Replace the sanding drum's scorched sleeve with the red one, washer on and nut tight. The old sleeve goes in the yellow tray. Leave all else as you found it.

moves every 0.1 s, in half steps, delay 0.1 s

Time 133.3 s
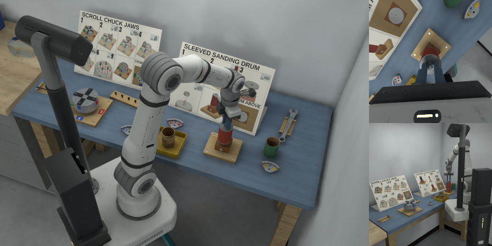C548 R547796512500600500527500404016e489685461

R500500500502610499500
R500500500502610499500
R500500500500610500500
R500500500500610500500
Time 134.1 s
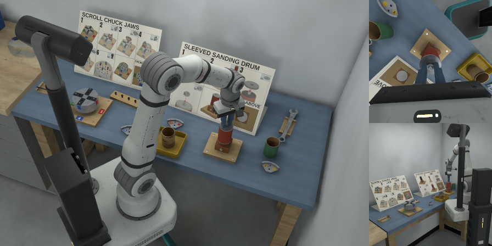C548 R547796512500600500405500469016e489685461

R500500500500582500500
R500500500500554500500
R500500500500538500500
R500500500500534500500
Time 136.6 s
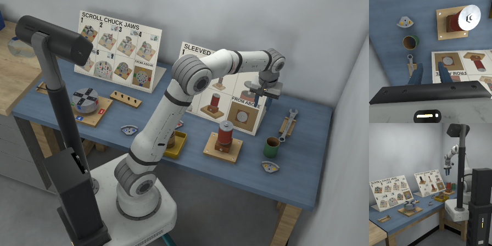C548 R584784526500600499408500538036e510696473

R596546537502504499500
R594556537499504498500
R590560534499504498500
R583564529502506499500
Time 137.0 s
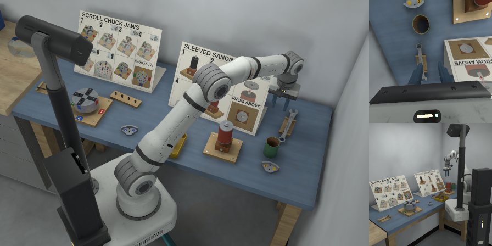C548 R604793533500600499409500541036e526712482

R572568525
R553570519501504497500
R535568515
R520560508
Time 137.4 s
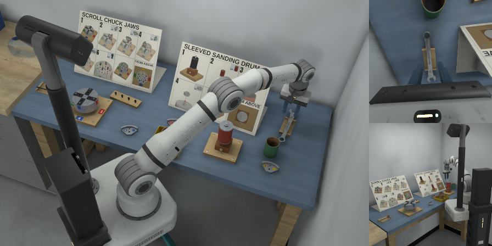C548 R617807538500600500410500544036e539730488

R508550503500502500500
R503530501
hold
hold
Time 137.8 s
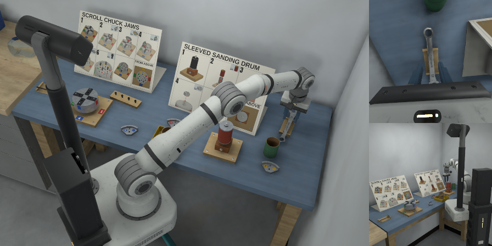C548 R619816539500600500411500545036e542738489

hold
hold
R500526500
R498550501
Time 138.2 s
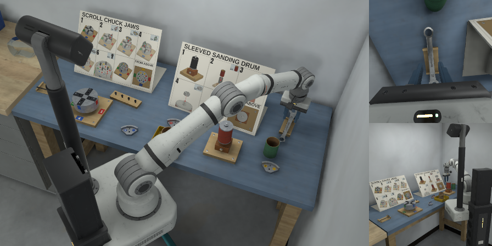C548 R619816539500600500411500545036e542737489

R497564499
R498556501
R499542498
R500530500
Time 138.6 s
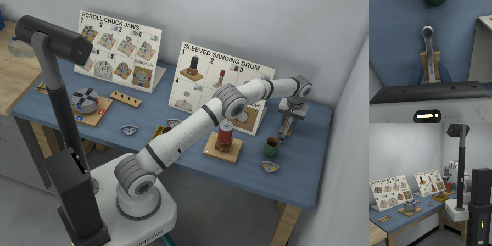C548 R618828539500600500411500545036e544741490

R500516500
R500506500
hold
hold
R500498500500500500464
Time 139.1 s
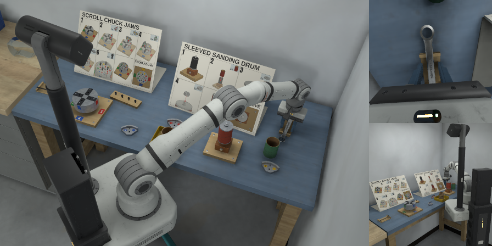C548 R618831539500600500411500545036e544743491

hold
hold
hold
hold
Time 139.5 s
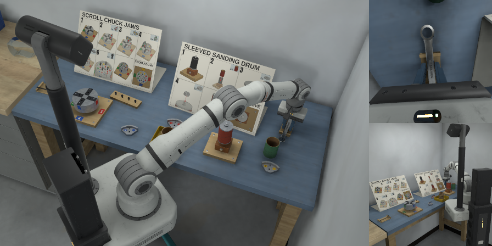C548 R618831539500600500411500545017e544743491

hold
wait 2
R499472498
R499442498
R500408500
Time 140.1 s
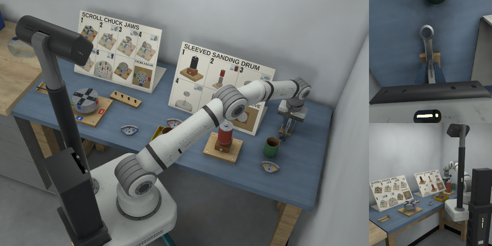C548 R618828539500600500411500545017e544742491

R498396501
R500384500
R497382499
R495382496
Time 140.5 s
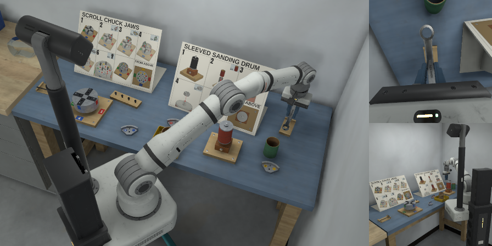C548 R618807539500600500411500545017e541735489

R489384492
R478388484500498500500
R469388476500490500500
R459392470500468500500
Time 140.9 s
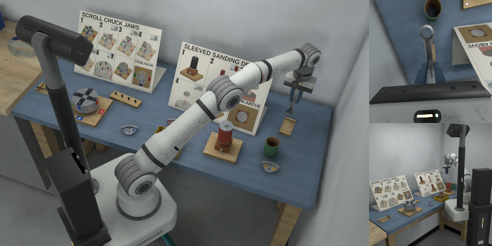C548 R615784537500600500410500544017e538728487

R456394469500446500500
R453400466500430500500
R449408463500422500500
R441430456500418500500
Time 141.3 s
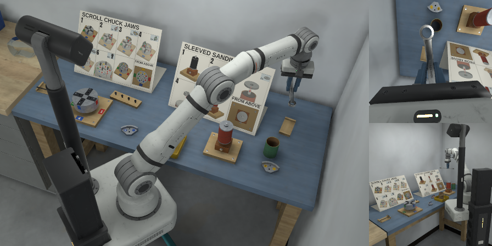C548 R607763530501600500400501506017e529714481

R434454451500418500500
R431496450498418501500
R435532453498418501500
R442560458499418503500
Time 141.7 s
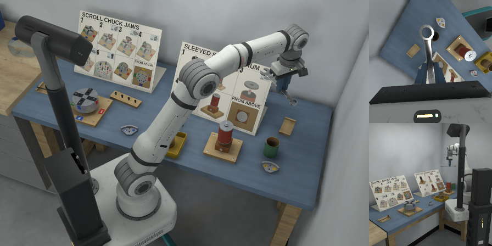C548 R594757521501600500413501451017e516699472

R448572462501418502500
R455584467500418500500
R464592474500420500500
R476592484498430501500
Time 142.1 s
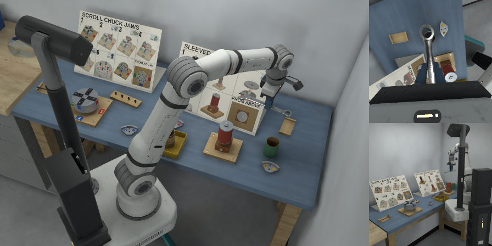C548 R584773513501600500454501411017e507692466

R488586490500442500500
R496574497500458500500
R497562499500472500500
R498550501500486500500
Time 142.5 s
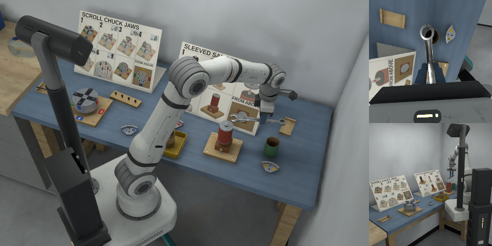C548 R581790512500600500490500401017e508693466

R500536500500494500500
R500518500
hold
hold
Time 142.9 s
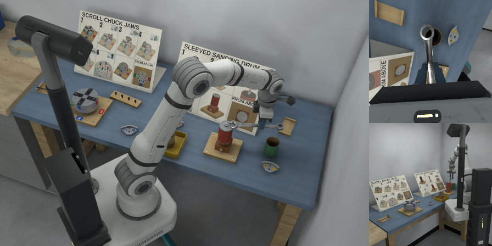C548 R581796512500600500494500400017e511695468

hold
R495500498
R490500498
R487498498
R487498498
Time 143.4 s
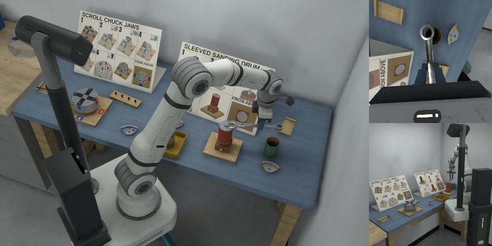C548 R580796512500600500494500400017e510694468

R487500498
R485500497
R484498495
R486498494
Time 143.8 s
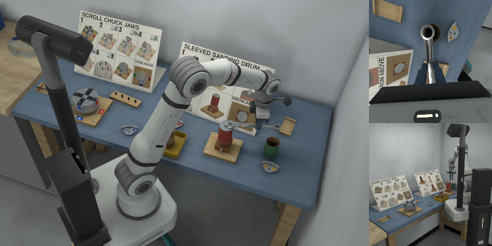C548 R578796511500600500493500400017e509693467

R488498495
R488498495
R488498495
R488500495
